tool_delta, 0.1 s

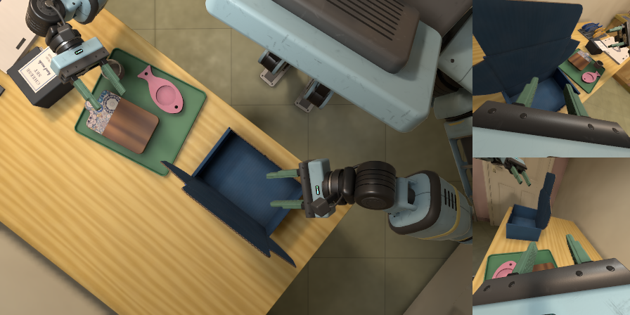R -306 790 125, 56 21 -80, -62 -53 -58, 58. L 66 766 -80, -83 55 -9, -15 -5 99, 51. Base. Camera 1015, -2 100 -1, 100 2 0

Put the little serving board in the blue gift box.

R491491495497489486500 L505522544503495499460 B500500500
